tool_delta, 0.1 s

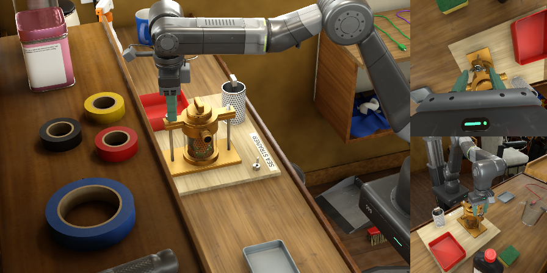R -100 883 1308, 0 100 0, -2 0 100, 48. Base. Camera 1959, -2 59 80, 100 3 0

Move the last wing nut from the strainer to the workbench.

R502499501500500498500 B500500500
